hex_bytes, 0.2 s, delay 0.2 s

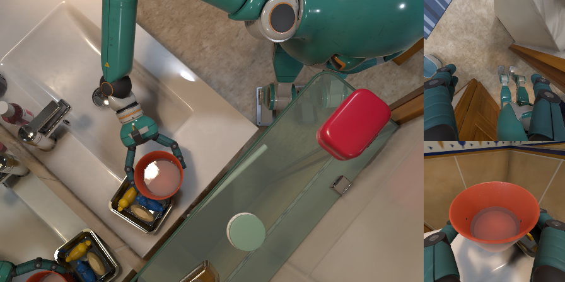R -124 969 90, 40 37 -84, -90 -1 -44, 98, tips 0 -58 146, 12 60 147, -12 55 147. L 639 862 69, 0 100 0, -100 0 -5, 126, tips 0 75 145, 12 -74 147, -12 -74 147. Camera 1935, 0 98 17, 100 0 0

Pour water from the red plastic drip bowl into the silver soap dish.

7F87B07FE6C0774887566800800800800800800800800800800800800800800800000800800800800800800800800800
